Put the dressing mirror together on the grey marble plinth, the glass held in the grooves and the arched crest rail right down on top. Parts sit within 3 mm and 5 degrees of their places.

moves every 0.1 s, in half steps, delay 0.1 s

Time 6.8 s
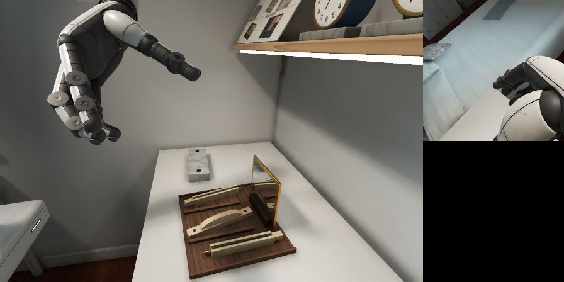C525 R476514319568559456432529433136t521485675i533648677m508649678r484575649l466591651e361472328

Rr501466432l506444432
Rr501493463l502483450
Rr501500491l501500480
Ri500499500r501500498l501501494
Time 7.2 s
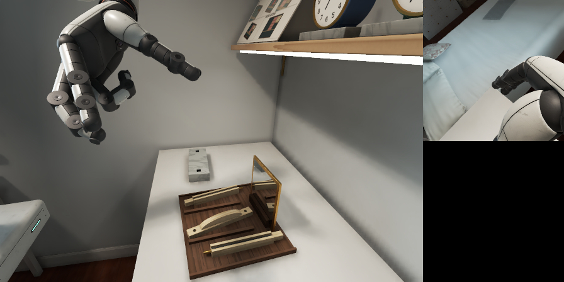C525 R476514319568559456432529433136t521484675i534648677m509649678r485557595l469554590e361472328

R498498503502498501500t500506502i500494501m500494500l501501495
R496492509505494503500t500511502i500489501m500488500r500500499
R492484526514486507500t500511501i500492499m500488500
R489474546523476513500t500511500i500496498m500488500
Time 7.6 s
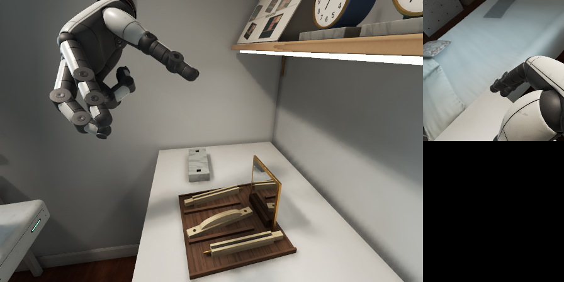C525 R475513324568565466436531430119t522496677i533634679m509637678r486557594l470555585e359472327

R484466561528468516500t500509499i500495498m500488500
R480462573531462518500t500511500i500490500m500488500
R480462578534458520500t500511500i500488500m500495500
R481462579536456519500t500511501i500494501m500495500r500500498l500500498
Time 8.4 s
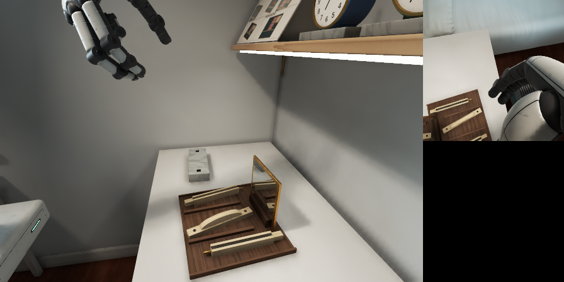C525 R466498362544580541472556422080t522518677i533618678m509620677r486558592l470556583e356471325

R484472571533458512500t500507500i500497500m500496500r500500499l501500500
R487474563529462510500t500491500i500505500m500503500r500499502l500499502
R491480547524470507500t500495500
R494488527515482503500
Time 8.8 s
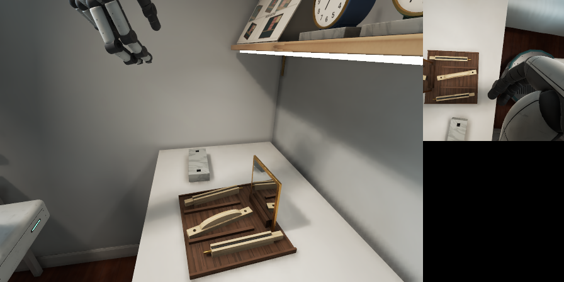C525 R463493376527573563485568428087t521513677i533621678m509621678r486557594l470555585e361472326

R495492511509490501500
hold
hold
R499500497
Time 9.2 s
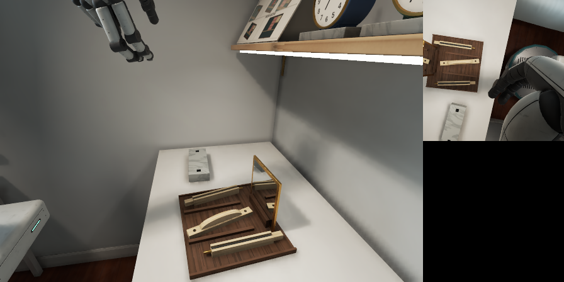C525 R462492378524571567488570430090t521511676i533622678m509622677r486557594l470555585e361472326

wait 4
R498498496
hold
hold
hold
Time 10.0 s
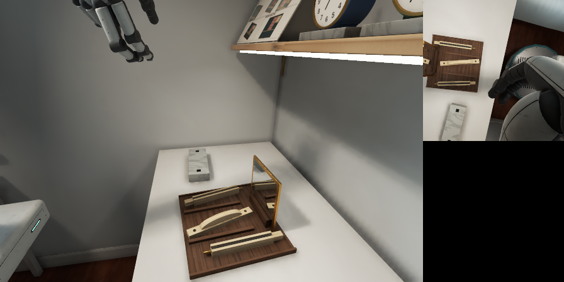C525 R462492377524571567488570430090t521511676i533622678m509622677r486557594l470555585e361472326

B504504500
B513513500
B523523500
B529528500
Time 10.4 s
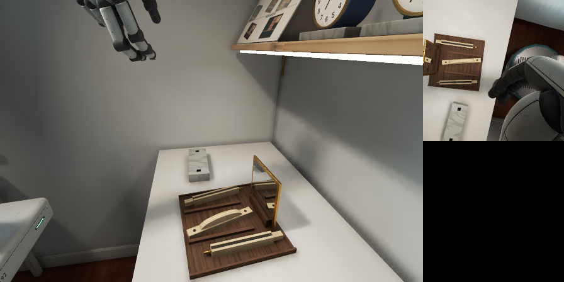C525 R466492383524570567488571430090t521511676i533622678m509622677r486557594l470555585e364472332

B526526500
B517517500
R496498495
hold
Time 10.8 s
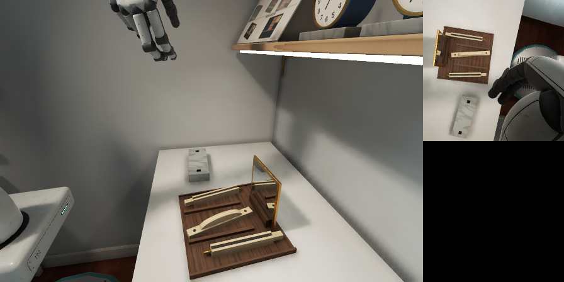C525 R472493394524571566488570430090t521511676i533622678m509622677r486557594l470555585e370472342

hold
hold
hold
hold
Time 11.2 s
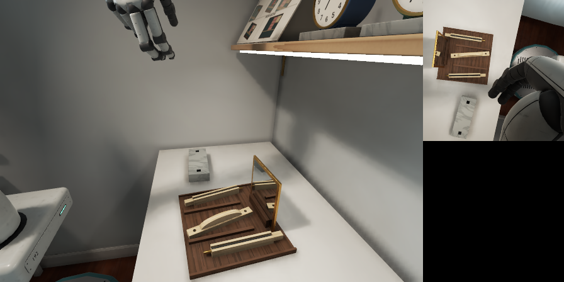C525 R472493393524571567488570430090t521511676i533622678m509622677r486557594l470555585e370472341

hold
R504506498497496498500t500503500i500497500m500498500
R510518499493492493500t500509500i500492500m500492500
R521536502484486487500t500513500i500488500m500488500
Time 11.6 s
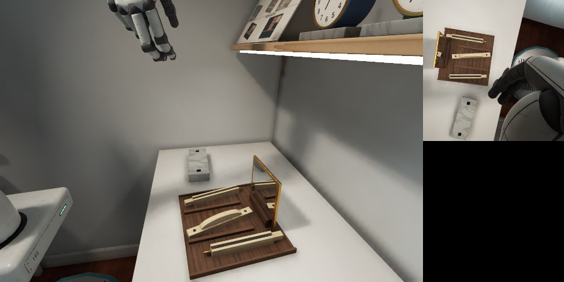C525 R474496393523573565494567426080t521516677i533617678m509618678r486557594l470555585e370472342

R529548503477478480500t500512500i500488500m500488500
R538560508472472477500t500510500i500488500m500489500
R543568514470468473500t500509500i500490500m500490500
R546568518469464470500i500495500m500496500
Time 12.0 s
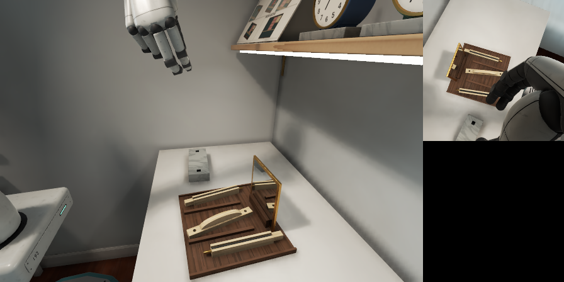C525 R483510395523581554523549416053t522529677i533603678m509603678r486557594l470555585e367472342

R544568520470462468500t500502500i500497500m500496500
R543568519472462467500t500498500i501500500m501500500
R542568516472462467500t500504499i500496499m500497499r500501498l501501498
R543566514473462468500t500501500i500499500m500499500r500500499l501501500
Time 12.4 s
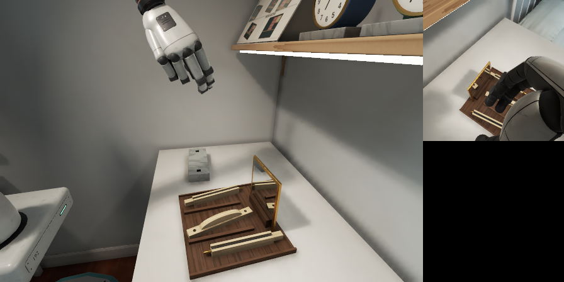C525 R493526398528586543556522420048t522531676i534600677m509601677r486557593l470555584e364471341

R542568513475460469500t500505500i499498500m500498500r500500499l500500499
R540570512477458470500t501510498i499496499m500495499r500500496l500501497
R535570509478458471500t500499500i500501500m500500501r500500501l500500501
R532570507479456474500
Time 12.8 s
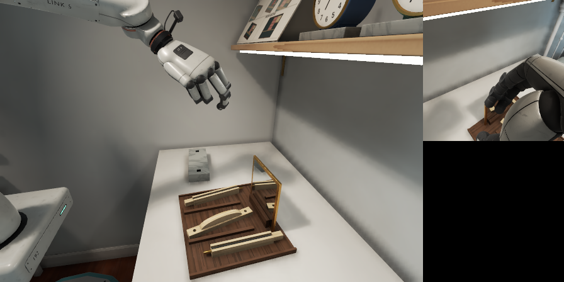C525 R502542401532587537581495442041t522536676i533598677m509599677r486557592l470556583e364471341

R529568507480454475500t499494501m500503501r500500503l500500502
R524568507481450478500
R518568505482448481500
R514562504487448484500l501499500
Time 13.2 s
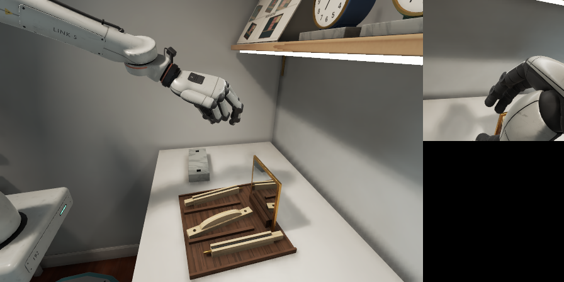C525 R507555403531588536594477474048t521532676i533601678m509601678r486557594l469556584e368472342

R511554505490450486500
R507540500492458490500
R502526497493466496500
R499520497495470497500
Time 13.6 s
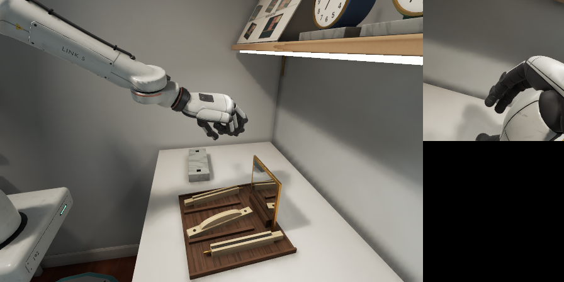C525 R509565404525588539595470507048t521532676i533601678m509601678r486557594l470555585e375473342

R500522500495470497500
R501528498494460498500
R499534494491450499500
R495538489493444500500
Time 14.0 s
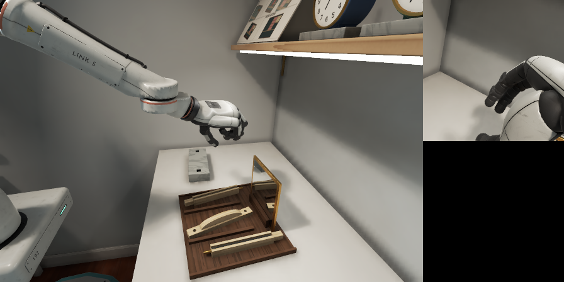C525 R508572404514591540588470537048t521532676i533601678m509601678r486557594l470555585e384476342

R493534486493442500500
R490532482492444502500
R486532481491444503500
R483532479489442505500
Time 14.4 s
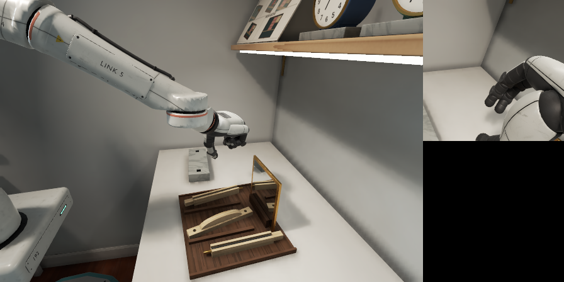C525 R505580401497593536564475573048t521532676i533601678m509601678r486557594l470555585e399482341

R481532478489442505500
R478534478491444506500
R476534479490444508500
R476536479487444508500
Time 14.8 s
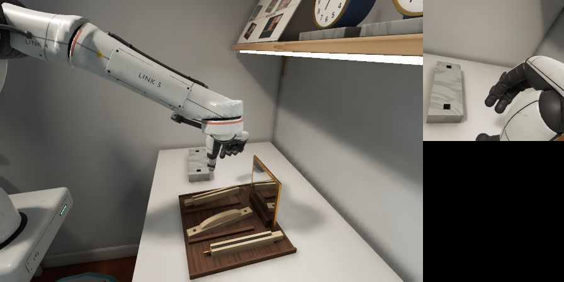C525 R499589395478596520522485596048t521532676i534601678m509601678r486557594l470555585e413493340

R474536481487444508500
R474538481487444508500
R477538480486446507500
R482534481486452507500
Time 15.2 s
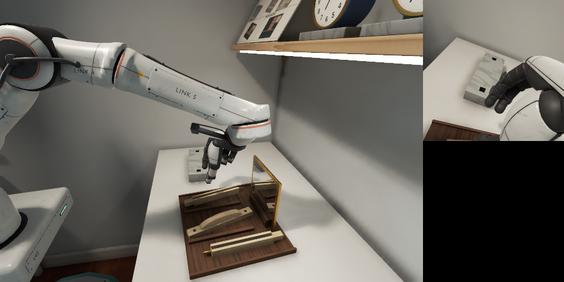C525 R493597389470595499482495598048t521532676i534601678m509601678r486557594l470555585e425505344

R486528481487460506500
R490518486492472504500
R493510493495484504500
hold
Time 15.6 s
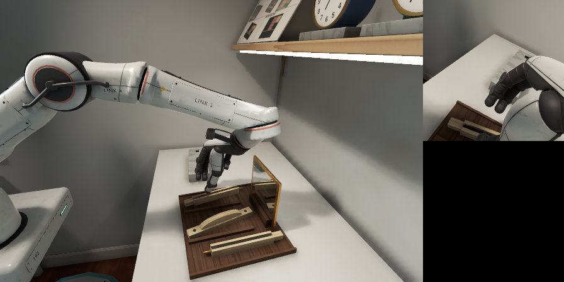C525 R491601386468594488465500594048t521532676i533601678m509601678r486557594l470555585e430514348

R498500499500498500500
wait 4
R497498501
hold
R497496501
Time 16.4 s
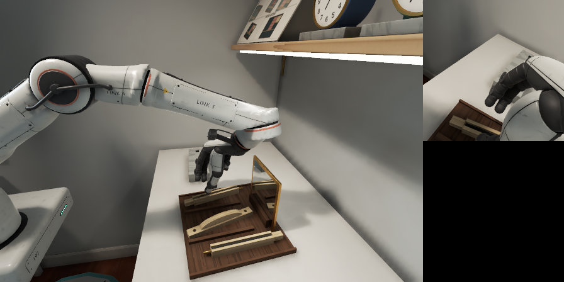C525 R491601386468594488464500593048t521532676i533601678m509601678r486557594l470555585e430514348

hold
hold
hold
R499512497t500504500i500496500m500495500
R501528496498500499500
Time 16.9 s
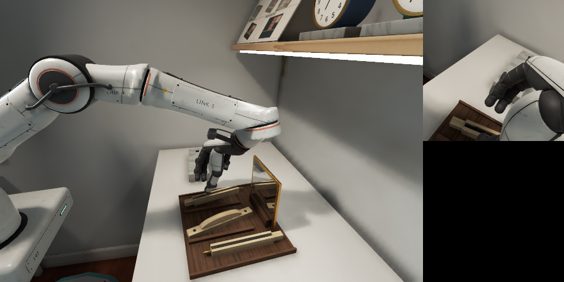C525 R491602386468594488464500593046t521533676i534600678m509600678r486557594l470555585e431514348

R502536494i500496500m500495500
R502536497t500503500i500496500m500495500
R501532498t500503500i500496500m500495500
R498528499500502500500i500496500m500495500
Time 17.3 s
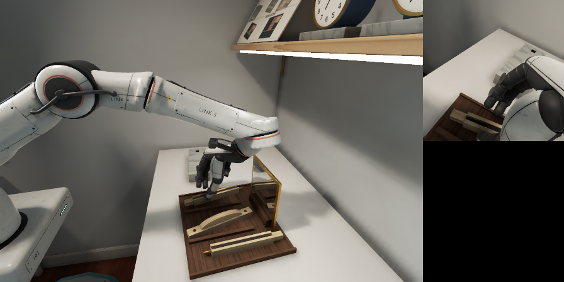C525 R492610385468594487464501593035t522537676i533594678m509593678r486557594l470555585e433518348

R498518499t500503500i500496500m500495500
R498512499t500503500i500496500m500495500
R498506499t500503500i500496500m500495500
R498502499t500504500i500496500m500495500
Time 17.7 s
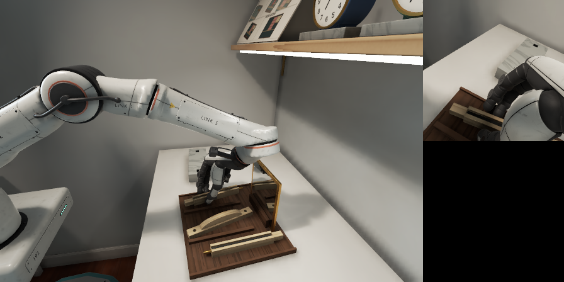C525 R492613385468594487465501594028t522540676i533590678m509588678r486557594l470555585e433519348

Ri500496500m500495500
Rt500504500i500496500m500495500
Rt499499500i500496500m500499500
Ri500496500m500501499
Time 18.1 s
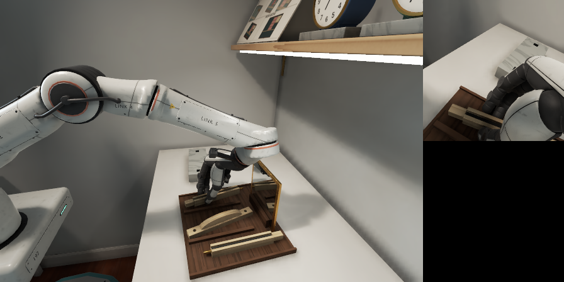C525 R492614385468594487465501594021t522542677i534585678m509583679r486557594l470555585e433519348

Ri500496500
R498494499i500496500
R498486499t500502500i500500499
R499474502501498498500t501512497i499497498m500495498r500500498l500501498
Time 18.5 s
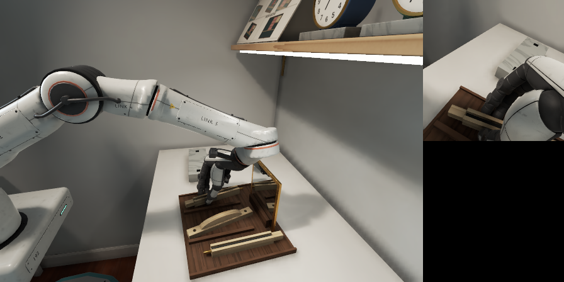C525 R492613385468594487465501594021t521541677i534581678m509585677r486557594l470555585e433518348

R497462505504496498500t502523494i498492497m499491497r500500496l501500496
R493452517511490495500t503528491i498488496m499488495r500500496l501501496
R490448529518484490500t503525492i498487496m499488495r500500496l501501496
R485450545526478486500t503525492i498486495m500487494r500500496l501501496
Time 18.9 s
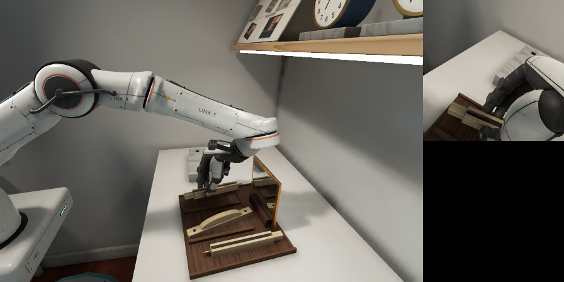C525 R491603389473596493458495591016t521545676i534582678m508583677r486557590l470556580e430513349

R482454556533472483500r500500496
R481456562538468482500r500501496l500501497
R481462562539468480500m499488495r500501496l500501497
R481466564541470482500
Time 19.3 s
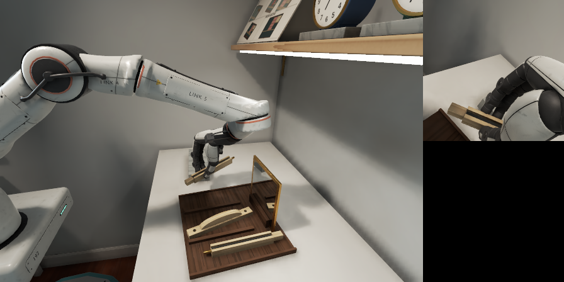C525 R488594404487598515436480575016t521545676i534582678m510583677r487557585l470557576e425507351

R483470566541472482500r499501496l500501497
R485476567542472480500
R485480567540470479500
R487484563540472479500r500502498l500501499
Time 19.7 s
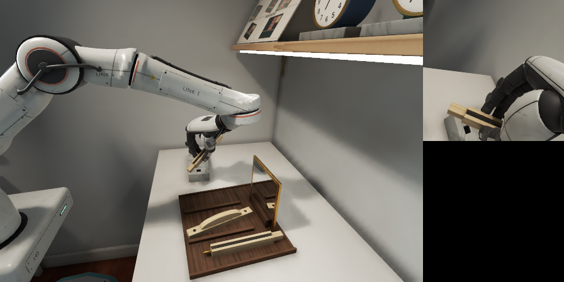C525 R486588420496591542418473551016t521545676i534582678m509583677r486558581l469559573e423506354

R487486566543472478500
R487488566543472478500
R487490566542472477500r499502499
R488492569542474477500
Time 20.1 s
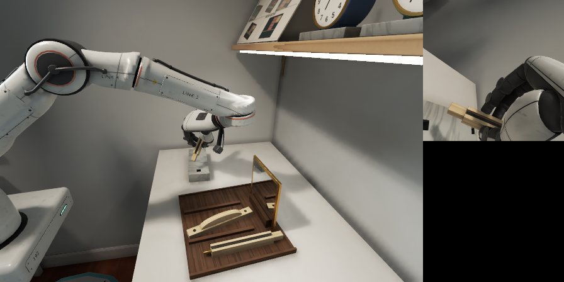C525 R484585435498576565407475527016t521545676i534582678m509583677r486560580l469559573e424509358

R488494569543474478500
R487496566543476478500
R487498563543478478500
R486504553537482481500
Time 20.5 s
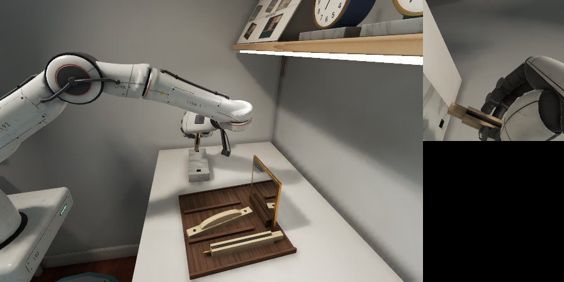C525 R481583451495551586401487502016t521545676i534582678m509583677r485561579l469559572e427516364

R487516542529488485500
R491520525519492489500
R495522511511496495500
R499516502
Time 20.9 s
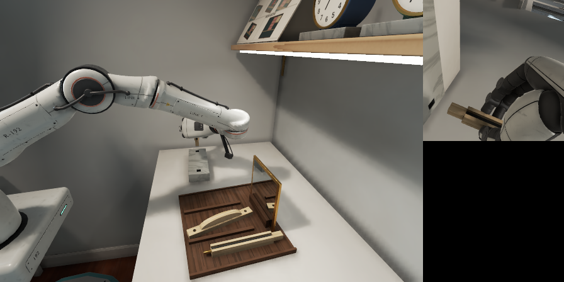C525 R479586460491535593400498491016t521545676i534582678m509583677r485561579l469559572e429521367

R499510497
hold
hold
hold
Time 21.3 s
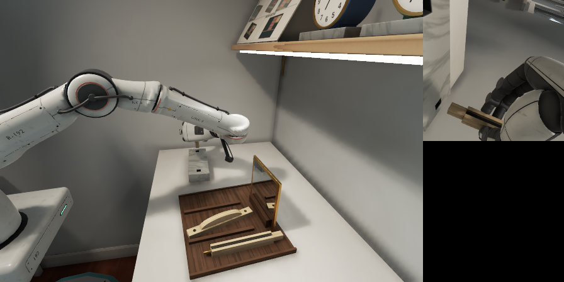C525 R479588460491534593400498491016t521545676i534582678m509583677r485561579l469559572e429522367

R498498499m499487494
hold
Rl501498502
hold
R499496497501500498500
Rl502498502
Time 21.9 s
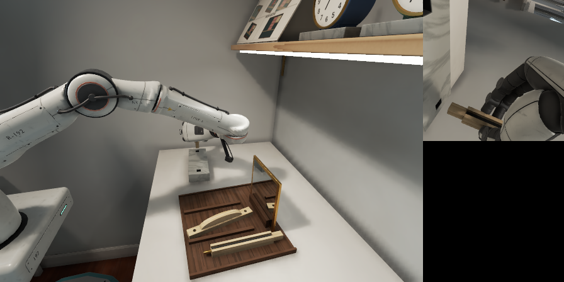C525 R479588460491534594400499491016t521545676i534581678m510583677r485561580l469558574e429522367

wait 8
R498498496
hold
R498496496
hold
hold
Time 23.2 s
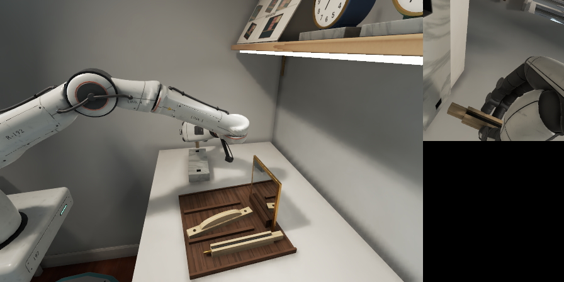C525 R479588460491534594400499491016t521545676i534581678m510583677r485561580l470556575e429522367

R501500496508498503500
R502502494513496506500
R502504494514494507500
R499502494516494505500
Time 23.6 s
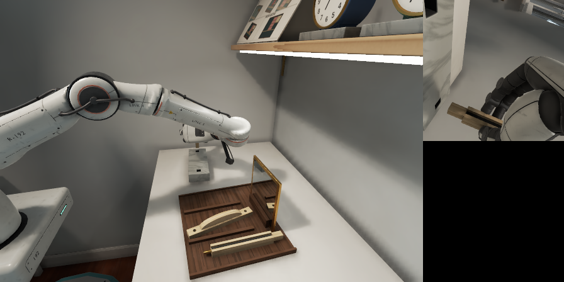C525 R479588459489529595401496489016t521545676i534581678m510583677r485561580l470556575e432527367

R498506496
R499508497
R497506498
hold
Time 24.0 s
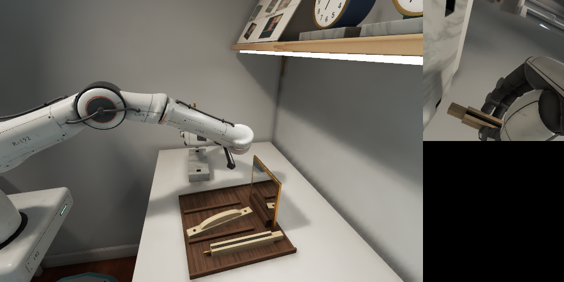C525 R479590459486523596401495487016t521545676i534581678m510583677r485561580l470556575e433530367

hold
hold
R499502497
R499506497501500498500
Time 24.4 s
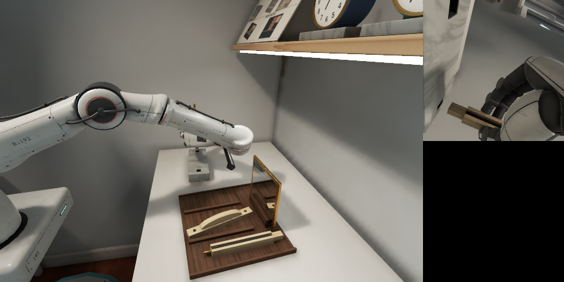C525 R479590459486523596401495487016t521545676i534581678m510583677r485561580l470556575e433530367

R499510497
R499510497
R499508497
R499506497
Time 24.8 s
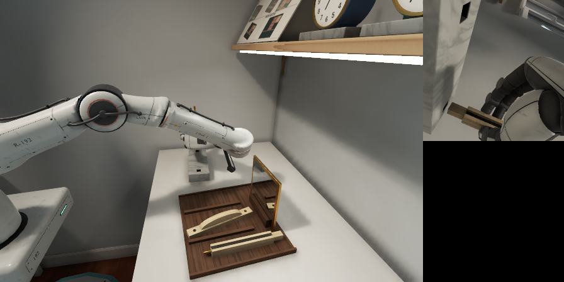C525 R479593459486523596401496487016t521545676i534581678m510583677r485561580l470556575e433532367

R498504499
R498504499
R498504499
R499504497
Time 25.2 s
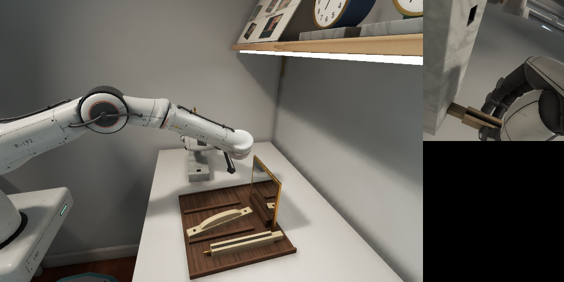C525 R479595459486523596401496487016t521545676i534581678m510582677r485561580l470556575e434533367

hold
hold
hold
R497506498
R497516498
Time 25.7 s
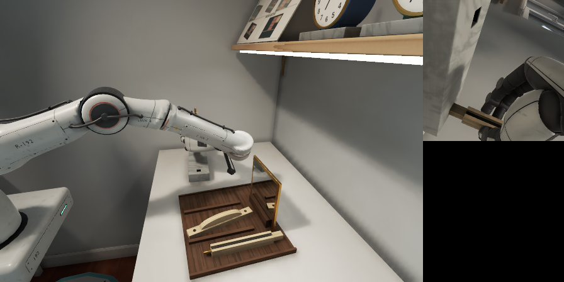C525 R479595459486523596401496487016t522545676i534581678m510582677r485561580l470556575e434533368

R499520497
R499518497
R498516496
R497512498
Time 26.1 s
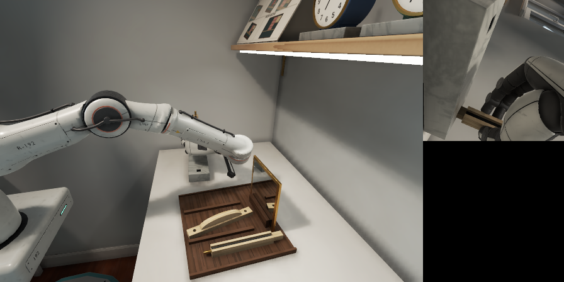C525 R479600459486522596401496487016t522544676i534581678m510582677r485561580l470556575e435536368

R499508497
R499508497
hold
hold
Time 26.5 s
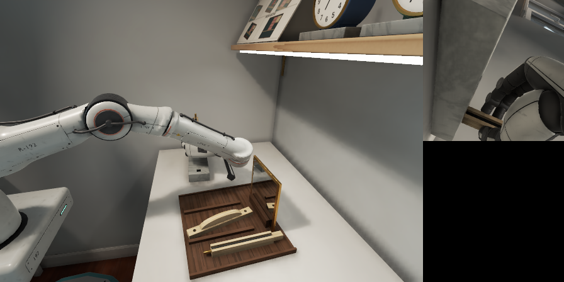C525 R479601459486522597401496487016t521545676i534582678m510582677r485561580l470556575e435537368

Rt502519495i498490497m499490496l500499501
Rt501507499i499497499m500497499
Rt500499500i500501500m500501500r500500499l500501500
Rt500499500i500501500m500501500r500500499l501501500
Rt500498500i500502500m500502500r500499500
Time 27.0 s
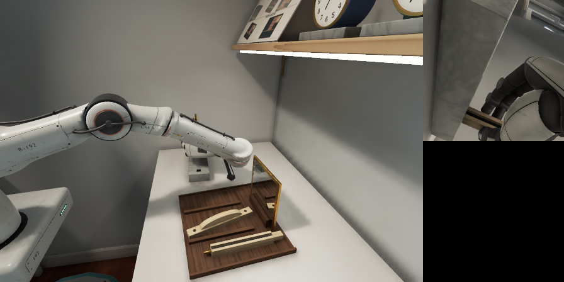C525 R479602459486523596401496487019t521543677i534583678m510584678r485561580l469556575e435537368

Rt501498500i500502500m500502500r500500501
Rt501495500i500508500m500508500r500499502l501500502
Rt500493500i500511500m500510500r500496504
Rt500496500r500497509l501500502
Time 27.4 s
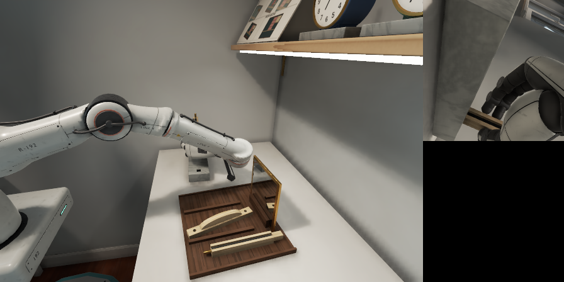C525 R479602459486523596401496487028t522539677i534588678m510589678r486560581l469556576e435537368

Rt500499500m499505500l501500502
Rr500500505l501500502
Rt500501500r500500503l500500502
Rr500500503l500500502
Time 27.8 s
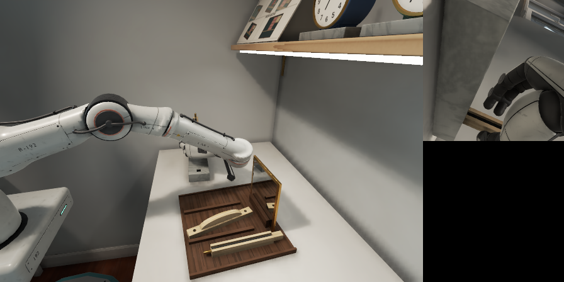C525 R479602459486523596401496487038t521537677i534595678m509596678r486557589l469556579e435537368

Rr500500503l500500502
Rr500500503l501500502
Rl501500502
Rl501500502
Rt500497500i500503500m500503500l500500503
